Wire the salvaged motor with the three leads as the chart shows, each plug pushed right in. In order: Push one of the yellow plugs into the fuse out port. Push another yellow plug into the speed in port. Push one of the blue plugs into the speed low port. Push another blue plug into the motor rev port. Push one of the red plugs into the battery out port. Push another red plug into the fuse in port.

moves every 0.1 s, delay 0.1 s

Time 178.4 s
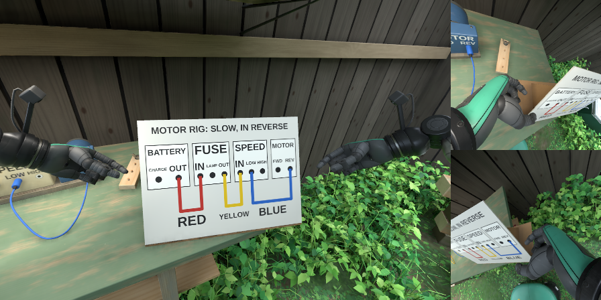C531 R572572356415543470495550586030t515515624i515578625m506543574r490540566l479539560e616567266 L444575342590543493517451415030t515485624i516422625m506457574r490460566l478461559e388556240 E482521

R488508528501490500500 L504503501499501500500
R488506524501491500500 L504502501
R491504516501494500500 L503501500
hold
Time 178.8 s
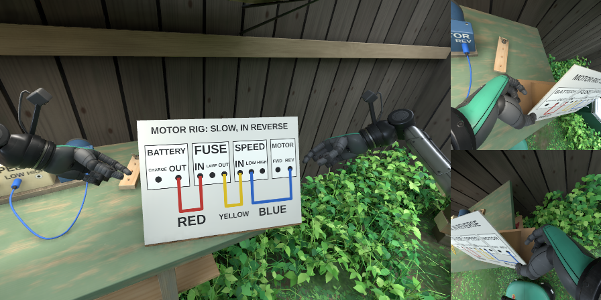C531 R568576367420543457482550585030t515515624i515578625m506543574r490540566l479539560e604564285 L446577342590543492517450415030t515485624i516422625m506457574r490460566l478461559e389557241 E482521

hold
hold
R500499500
hold
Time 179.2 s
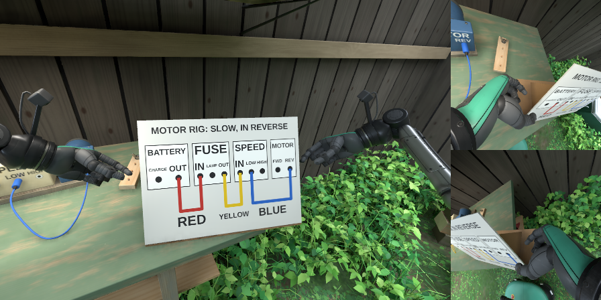C531 R567576368420543457482550585030t515515624i515578625m506543574r490540566l479539560e604564285 L446577342590543492517450415030t515485624i516422625m506457574r490460566l478461559e389557241 E482521

hold
R495500498t500505500i500495500 L505500501t500495500i500505500
R487502496 L514502503
R480503495i500495500 L521503504
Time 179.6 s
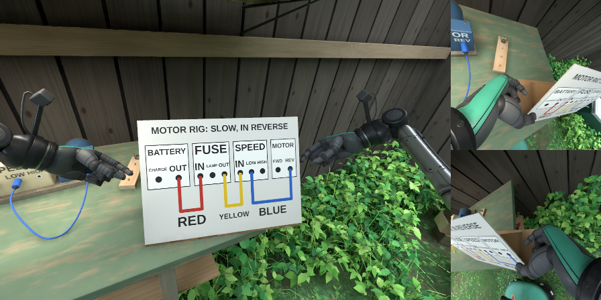C531 R566576367420543458482550585027t515517624i515576625m506543574r490540566l479539560e604565285 L447577342590543492517450415027t516482624i516424625m506457574r490460566l478461559e389557242 E482521

R477504495t500504500i500496500 L524504505t499496500i499504500
R478504495i500496500 L522504505i499504500
R481503495i500496500 L520503504t500497500i500504500
R488501497t500503500i500496500 L513502502t500497500i500504500
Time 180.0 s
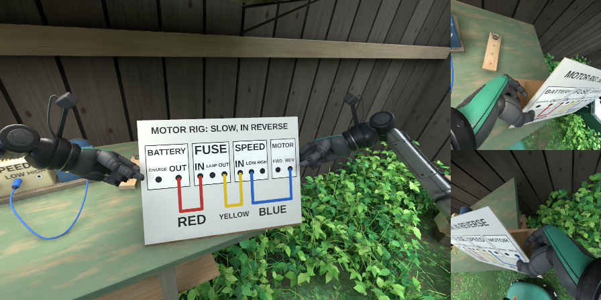C531 R556578365421543457482550585019t516522624i515570625m506543574r490540566l479539560e604568283 L457579344590543492517450415019t515478624i515429625m506457574r490460566l478461559e392559246 E482521

R495500498i500496500 Lt500497500i500504500
Rt499503500i499496500 Lt500497500i500504500
Rt499503500i499496500 Lt500496500i500504500
Rt500503500i500495500 Li500504500
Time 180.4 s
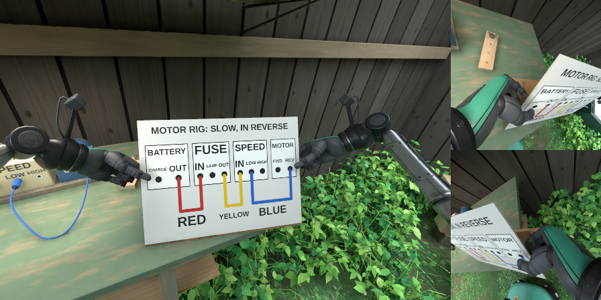C531 R555578365420543457482550585014t515525624i515566625m506543574r490540566l479539560e604568283 L459579345590543492517450415013t515474624i515434625m506457574r490460566l478461559e393559246 E482521

Rt500503500i501495500 Lt500496500i500504500
Rt500503500i501495500 Lt500496500i500505500
Rt500503500i501495500 Lt500496500i500505500
Rt500503500i500495500 Lt500496500i501505500
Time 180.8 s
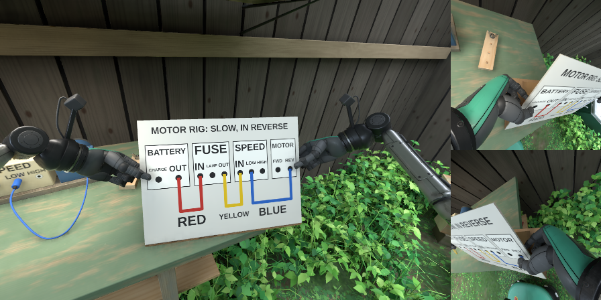C531 R555578365420543457482550585007t515529624i516560626m506543574r490540566l479539560e604568283 L459579345590543492517450415006t515469624i515439625m506457574r490460566l478461559e393559246 E482521

Rt500504500i500495500 Lt500496500i501505500
Rt500504500i500495500 L500499500t500496500i501505500
Rt500504500i501494500 Lt500496500i500505500
Rt500504500 Lt500501500i500505500
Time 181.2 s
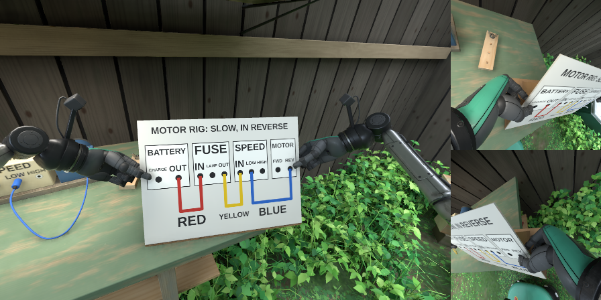C531 R555578365420543457482550585000t515533624i516554626m506543574r490540566l479539560e604568283 L459579345590543492517450415000t515466624i516445626m506457574r490460566l478461559e393559246 E482521

Rt500504500 Lt500496499i500504499
Rt500504500 Lt501485495i502514494m500500498r500500498l501500498
Rt500502500 Lt503471488i505525486m500500497r500500497
Rt501512496i502486495m500500499r500500499l500501499 Lt504467484i506529482m500500497r500500497l501500497
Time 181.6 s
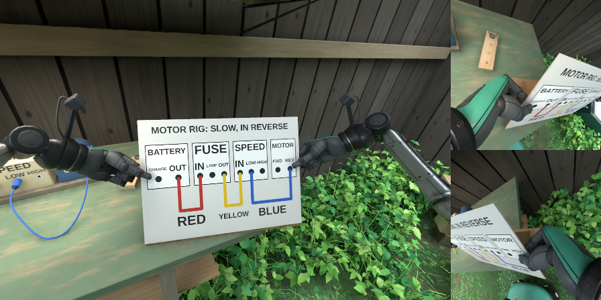C531 R555578365420543457482550585000t515536624i517552626m506543574r490540566l479539560e604568283 L459579345590543492517450415000t515463624i517450624m506457572r490460564l479461558e393559246 E482521

R499500500500500499500t502523490i505474487m500500497r500500497l501500497 Lt504469485i506528483m500500497r500500497
Rt504531484i507467480l501500497 Lm500500497r500500497l500500498
Ri507469482m500500497r500500497l501501497 Lm500500497r500500497l500500498
Rt504532484i507469481m500500497r500500497l501500497 Lm500500497r500500497l500500498
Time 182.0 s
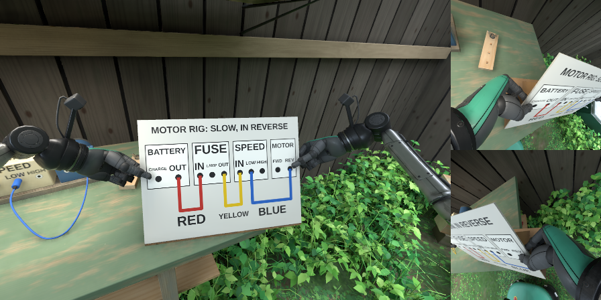C531 R554578365421544457482550585000t516538624i517549625m506543571r490540563l479539556e604568283 L459579345590543492517450415000t515462624i517451624m506457569r490460561l479460555e393559246 E482521

Rm500500497l500500498
R500493500m500500497r500500497l500500498 L500493500m500500497r500499497l500499498
R500483500 L500483499
R496474497m500500497r500501497l500501498 L496474497501500500500e495487498
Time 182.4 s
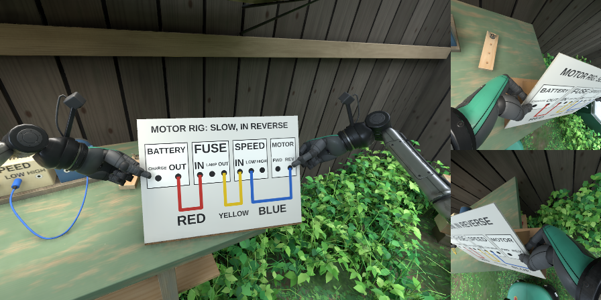C531 R555575365421544458482550585000t515538624i517549625m506543567r490540559l479540554e604567283 L459576344590543492517450415000t515462624i517451624m506457565r490459557l479460552e393558246 E482521

R490472494 L489472492m500499498r500499499l500499499
R480475490500499500500m500500497l500501498 L480474487500499500500
R471478486500498500500m500501498r500501499 L472478482500499500500
R465485485 L465485480500499500500m500499499r499499499l500499499
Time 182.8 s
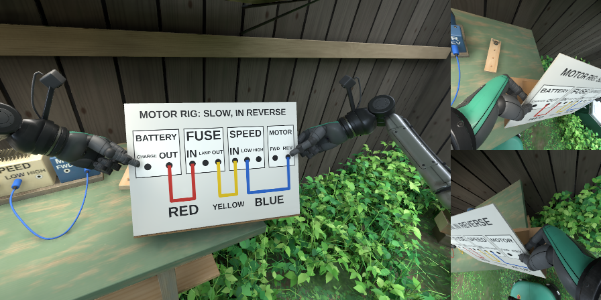C531 R547565361421544457481550585000t515538624i517549625m506544564r490541557l478541552e604566284 L451566340590544494518450415000t515462624i517451624m506456563r490459557l478459552e388553242 E482521

R462491485500498501500 L462492479500499500500
R460496486m500501499r499501499l500501499e496504502 L461496479500499499500
R459498486500498501500 L460498480500499499500
R459498486500498500500 L460499480500499500500
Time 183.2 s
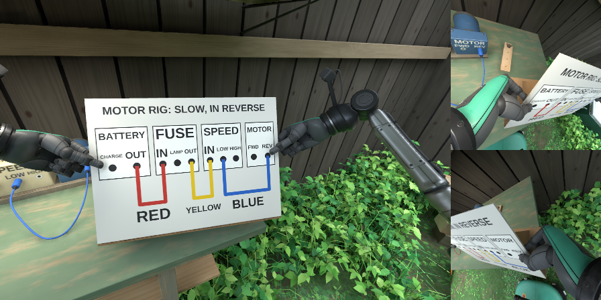C531 R530563355422544455479550584000t515538624i517549625m506545563r490542556l478542551e602568285 L435564332590543496520450416000t515462624i517451624m506455563r490458556l478458551e382552231 E482521

R459499486 L460499481500499500500
R460499487500498500500 L460499480500499500500e491493476
R460499487 L460499480500499500500
R460499486500498501500 L460499480500499500500
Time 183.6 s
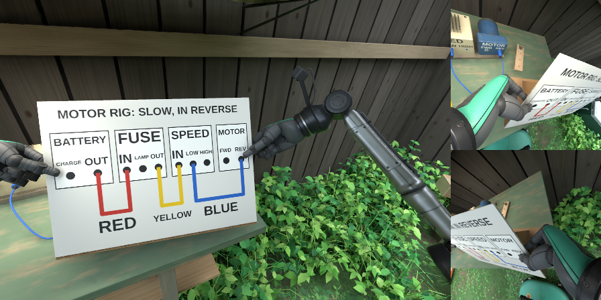C531 R516563351424544453477550583000t515538624i517549625m506545563r490542556l478542550e599569287 L421564325590543497522450416000t515462624i517451624m506455563r490458556l478458551e380551223 E482521

R460498486 L460499481500499500500
R460500487500499500500 L461500481500498500500
R461501488500499500500 L462501482
R465505490500498500500 L466505485500499500500
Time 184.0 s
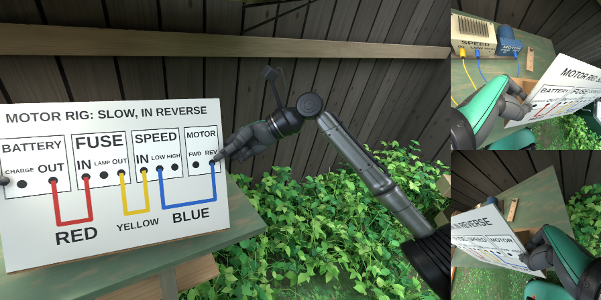C531 R497563345425544451476550583000t515538624i517549625m506545563r490542556l478542550e590573292 L403564317590543500524450417000t515462624i517451624m506455563r490458556l478458551e377549213 E482521

R470509493 L471510489
R478513496 L478514493
R486517498500500501500 L485517496
R493518499 L492518498
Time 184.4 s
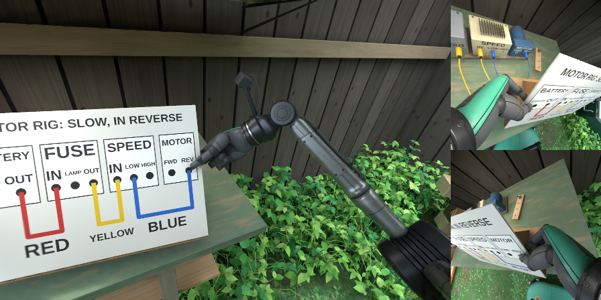C531 R486569342425544450474550582000t515538624i517549625m506545563r490542556l478542550e584575294 L393570313590543500524450417000t515462624i517451624m506455563r490458556l478458551e377550211 E482521

R497518500 L497518498
R500517500 L499517499
R501517500 L500516499500499500500
R501512500 L500512500
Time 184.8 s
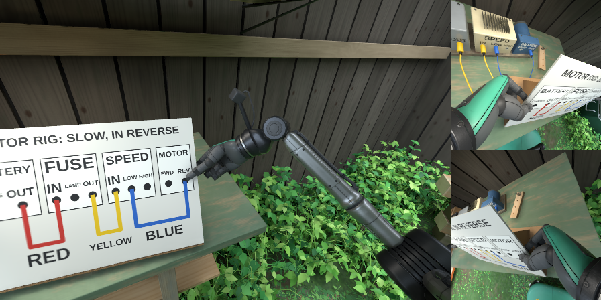C531 R485576342425543450474550582000t515538624i517549625m506545563r490542556l478542550e585578291 L392577313590543501524450417000t515462624i517451624m506455563r490458556l478458551e377552210 E482521

hold
hold
L500499500
hold
hold
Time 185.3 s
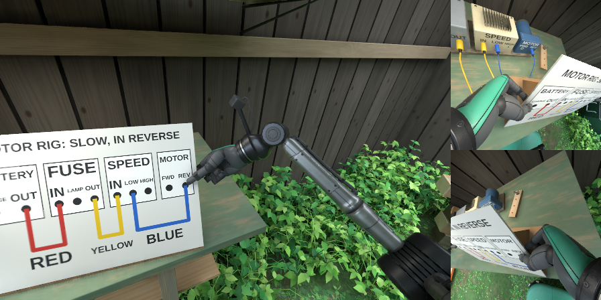C531 R485578343425543450474550583000t515538624i517549625m506545563r490542556l478542550e585579291 L392578314590543501525450417000t515462624i517451624m506455563r490458556l478458551e377552210 E482521

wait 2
Rt502519493i503482492r500501500 L500500499t502482493i503516492
Rt500502499i500498499r500501500 Lt500498499i500502499
Rt500499500i500501500r500499500 Lt500501500i500499500
Rt500498500i499501500r500499500 Lt500502500i500499500
Rt500498500i500501500 Lt500502500i500499500
R500500499t500498500i500501500 Lt500502500i500498500
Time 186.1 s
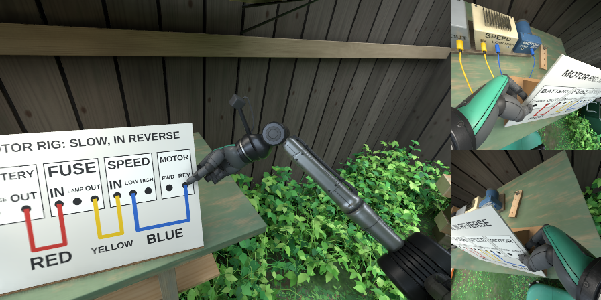C531 R486578343425543450474550583000t515535624i517552626m506545563r490542556l478542550e585579291 L392578313590543501525450417000t515465624i517448625m506455563r490458556l478458551e377552210 E482521

Rt500493500i499511499m500500502r500500503l500500502 Lt500507500i499489500m500500502r500502502l500501501
Rt500488500i498519498m500499507r500499504l500499503 Lt500512500i498482500m500501506r500502506l501502505
Rt500484500i499521499m500499504r500499507l501498506 Lt500516500i498480500m500501504r500501505l501503505
Rt500485500i499517500m500499506l501499503 Lt500513501i499484501m500501506r500500503l500501504
